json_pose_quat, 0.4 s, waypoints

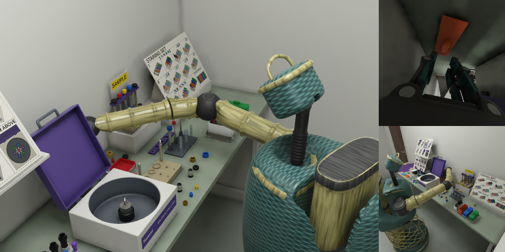R 736 472 870, -23 67 -71, -97 -22 11, 31. Base. Camera -598 977 1922, 66 -55 -52, -65 -76 -2
{"arm": {"position": [0.736, 0.472, 0.870], "rotation": [0.197, -0.708, 0.593, 0.329], "gripper": 0.031}, "base": [0.000, 0.000, 0.000]}

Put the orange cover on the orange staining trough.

{"arm": {"position": [0.737, 0.472, 0.844], "rotation": [0.198, -0.707, 0.594, 0.328]}}
